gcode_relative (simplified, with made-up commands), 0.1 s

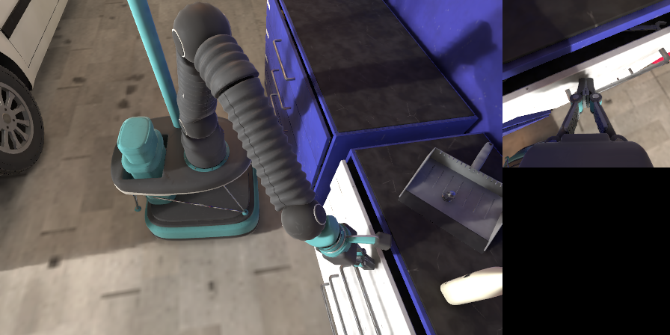R 469 -492 636, 68 -20 -71, -28 -96 0, 0. Camera 215 -639 1272, 1 55 -84, 100 -5 -2

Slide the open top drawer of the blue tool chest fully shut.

G91 G1 X4.1 Y0.8 Z0.0
